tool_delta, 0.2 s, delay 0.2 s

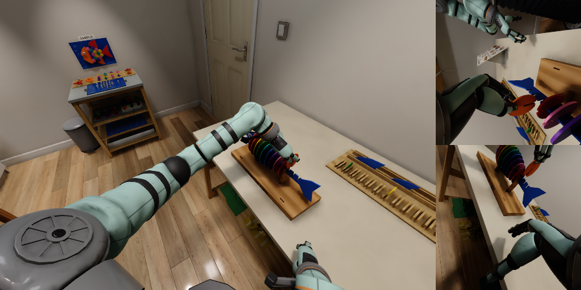R 188 571 121, 0 100 0, 50 0 86, 81, tips 13 -11 103, 18 88 105, 3 89 106. L 225 434 396, 59 76 27, -39 -2 92, 1, tips 12 -33 104, 18 -46 105, 3 -45 105. Base. Head 30 37. Camera 1394, -4 67 74, 100 5 0

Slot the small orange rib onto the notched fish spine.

R500500500500500500500t500500499i500501500m500499500 L516501521499500499499t500494498i500503499m500502499 B500500500
